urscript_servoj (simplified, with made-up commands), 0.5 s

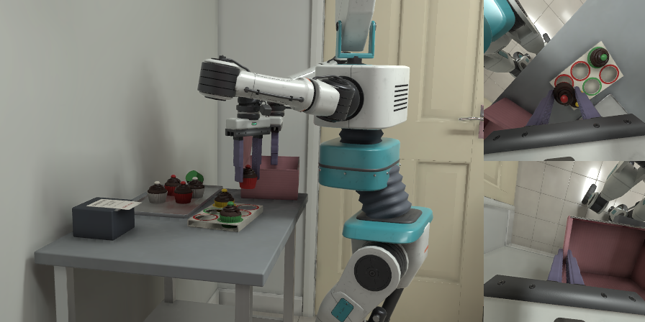R joints 117 50 -124 113 -79 72 -145, 423 -241 79, 1 0 -100, -36 93 0, 9. L joints 107 56 -100 137 -82 86 -122, 307 197 110, 1 0 -100, 36 93 1, 52. Torso joints 333. Base. Camera -401 1574 418, 46 -87 -17, -88 -47 1
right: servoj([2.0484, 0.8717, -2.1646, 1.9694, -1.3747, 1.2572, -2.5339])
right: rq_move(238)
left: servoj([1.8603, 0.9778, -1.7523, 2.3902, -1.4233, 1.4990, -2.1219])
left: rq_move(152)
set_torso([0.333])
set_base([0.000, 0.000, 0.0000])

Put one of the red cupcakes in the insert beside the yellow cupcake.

right: servoj([2.0491, 0.8710, -2.1648, 1.9701, -1.3750, 1.2580, -2.5327])
right: rq_move(243)
left: servoj([1.7254, 0.9697, -1.8355, 2.3917, -1.6168, 1.4172, -2.1004])
left: rq_move(153)
set_base([0.000, 0.000, 0.0005])
